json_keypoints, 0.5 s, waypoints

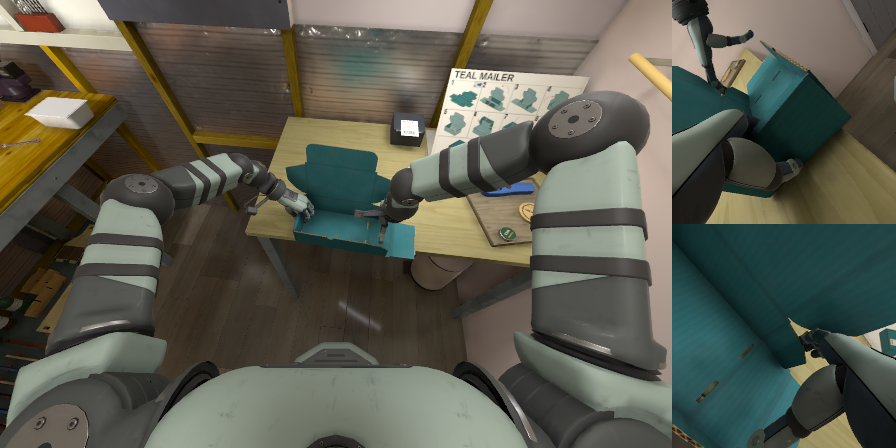R 492 -132 924, -18 5 -98, 96 -19 -19, 81, tips 13 -31 89, 17 110 90, 3 111 91, -11 111 88. L 542 111 882, -2 -7 -100, 16 98 -8, 5, tips 13 -35 103, 17 -52 105, 4 -53 105, -10 -53 102. Base. Head 0 58. Camera 125 1 1522, 53 0 -85, 0 -100 0
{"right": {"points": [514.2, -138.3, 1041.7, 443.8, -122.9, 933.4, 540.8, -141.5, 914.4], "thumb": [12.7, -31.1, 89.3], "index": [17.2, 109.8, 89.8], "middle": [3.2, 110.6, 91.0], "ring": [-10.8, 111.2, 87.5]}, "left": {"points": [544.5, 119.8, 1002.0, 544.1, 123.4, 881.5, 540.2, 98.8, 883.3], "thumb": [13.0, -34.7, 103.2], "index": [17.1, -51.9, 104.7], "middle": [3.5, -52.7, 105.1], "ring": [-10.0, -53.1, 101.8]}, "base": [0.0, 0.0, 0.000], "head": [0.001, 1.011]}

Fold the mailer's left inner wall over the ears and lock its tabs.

{"right": {"points": [485.5, -150.9, 1075.8, 424.7, -128.8, 962.9, 522.8, -147.6, 951.2], "thumb": [12.7, -25.9, 93.6], "index": [17.3, 109.0, 90.4], "middle": [3.2, 101.0, 98.6], "ring": [-10.7, 102.6, 95.2]}, "left": {"points": [544.3, 119.0, 1002.4, 543.5, 120.0, 881.9, 540.3, 100.3, 883.5], "thumb": [14.8, -45.8, 99.1], "index": [16.8, -45.2, 102.4], "middle": [3.8, -49.1, 103.0], "ring": [-10.6, -50.9, 101.2]}}
